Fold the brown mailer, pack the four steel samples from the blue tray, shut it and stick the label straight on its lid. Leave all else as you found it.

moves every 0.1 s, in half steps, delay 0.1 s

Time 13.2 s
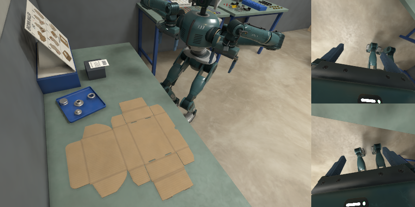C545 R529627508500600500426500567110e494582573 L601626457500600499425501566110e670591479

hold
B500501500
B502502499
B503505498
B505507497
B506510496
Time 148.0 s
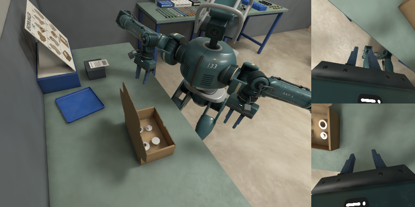C545 R492641438484597484430500571050e464592509 L592640366487598484423500564030e672602364

R472490586504482498500e517572595
R483496554502490499500
hold
hold
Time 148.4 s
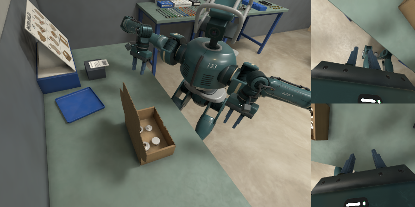C545 R487640453487598483422501563050e467606529 L592639367487598484423500564030e672602364

R500500500
hold
B501503497
B502507491
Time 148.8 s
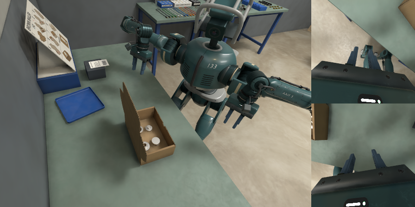C545 R487640453487598483423500563050e467606529 L592639366487598484423500564030e672602364

B503512485
B504517480
B505521475
B506525471
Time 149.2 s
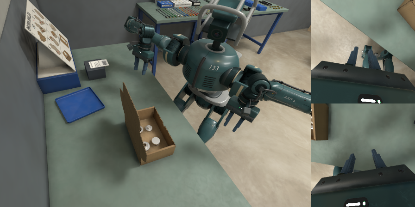C545 R490640453486598484426500567050e473606530 L591639361486598484426500567030e670602356

B507528467
B508531463
B509533460
B510534458
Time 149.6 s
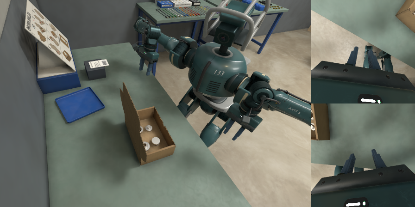C545 R497640452484598486434500575050e487606531 L587639350484598486434500575030e666602338

B510535457
B509536457
B509535458
B509534459
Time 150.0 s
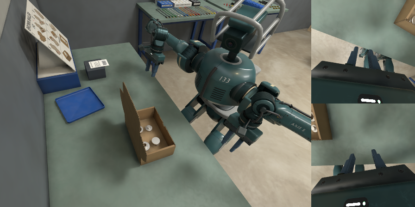C545 R505640451483598488444500583050e506606530 L581639338483598488445500583030e657602315

B509532461
B508529464
B507526468
B506523473
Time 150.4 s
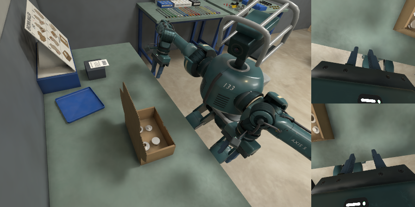C545 R512640448481598490454500589050e522606527 L574640327481598490455500589030e647602295

B504519478
B503514483
B502509488
B501505494
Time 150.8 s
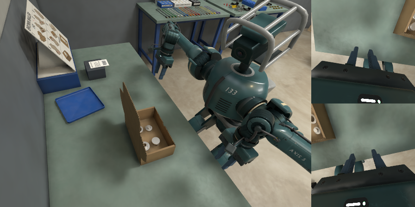C545 R516640447481598491460500592050e532606524 L570639322481598492460500592030e640602284

hold
hold
hold
hold
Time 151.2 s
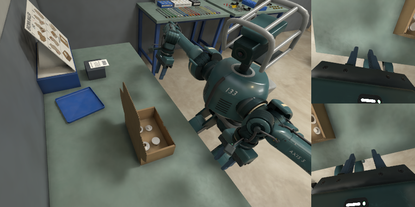C545 R516640447481598491461500592050e534606524 L569639322481598492461500592030e639602282

R496498497500498500490 L497498499502498499514
R483494489495486503500 L482490500511490495500
R468490478488472504500 L465482502522482491500
R462488474487466505500 L458480501528478488500
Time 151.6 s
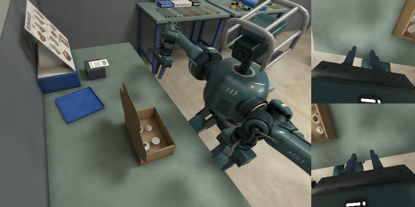C545 R513638444481597485451504587040e533606524 L565637322485599499454494589044e635599282

R461486473486466507500 L458478501528478488500
R461486473486466507500 L458478501529478490500
R461486473487466505500 L458478501529478490500
R461486473487466505500 L458478501528478488500
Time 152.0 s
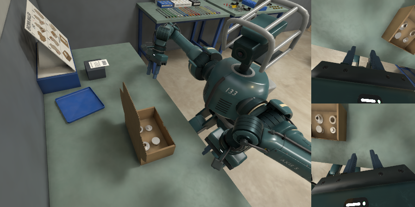C545 R505636439482594472432509573040e533607524 L557633322492598516440482578044e630595283

R461488473486466507500 L458478501526478489500
R461488473486466507500 L459478503526478489500
R461486473488466506500 L458478501528478488500e471486506
R461486473488466506500 L458480501528478488500e471488506
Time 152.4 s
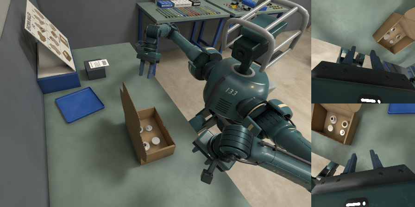C545 R496633433488590458415512551040e531607522 L548628322496593536426473562044e622592283

R461486473487466505500 L458480501527478491500e471494504
R461486473487466505500 L458478501527478491500
R463488472486466507500e480488479 L458478501528478488500
R463488472486466507500e479486477 L458478501528478488500e468514499
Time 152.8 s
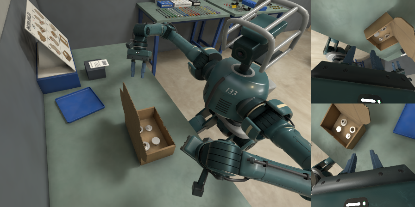C545 R488630426498585447404513525040e526606518 L538624322496584554415469542044e615590285

R461486473486466507500 L458478501528476488500e467518497
R461488473487466505500 L458480501528478488500e471522497
R461488473487466505500 L458478501527478491500e470528495
R461488473488466506500 L458478501526478489500e470534495
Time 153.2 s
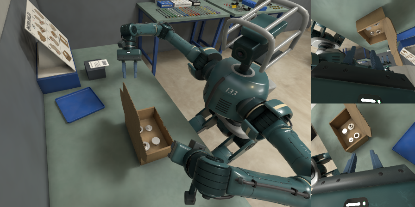C545 R478627419512578438401510494040e519603509 L528618323492570571406471517044e606595284

R463486472486466507500 L460478500528478488500e471532497
R464488474486466507500 L460480500528478488500e476532497
R469496471488468506500 L458480501528478488500e474536498
R484518456491476505500 L458478501529478490500e477534498
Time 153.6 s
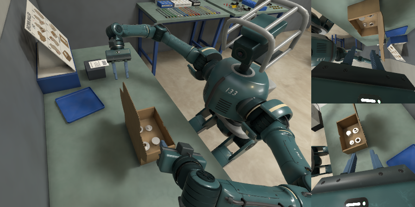C545 R471624414523573435405504471040e513602501 L520614323485557581402478498044e601601283

R499536449495486503500 L458478501529478490500e479534499
R503526467 L458478501526478489500e480534501
R502510490 L458480501526476489500e484534499
L459480503528476488500e487536500
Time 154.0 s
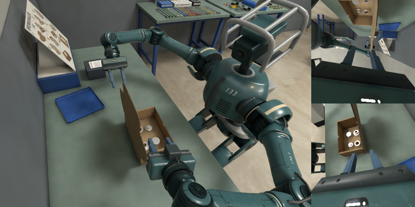C545 R470630406528571435408502462040e508604493 L509609323473538588404491474044e595610283

R500500500 L462482508526480489500e483534502
L458494533519486493500e480534506
L459504552512490496500e475530508
L476506537e483522506
